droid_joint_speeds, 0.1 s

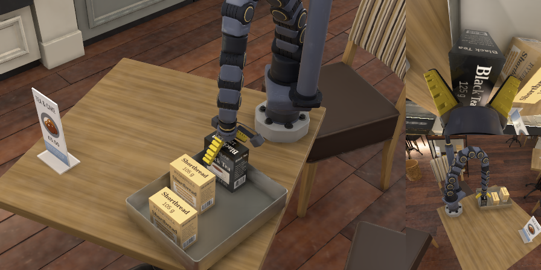R joints -56 11 2 34 -27 4 -55, 170 237 848, 2 -5 -100, 70 72 -2, 88. Camera 194 1267 1776, 3 -76 -65, -100 -4 1

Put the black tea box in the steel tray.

[-0.04, -0.14, 0.03, 0.02, 0.00, 0.08, 0.01, 0.00]
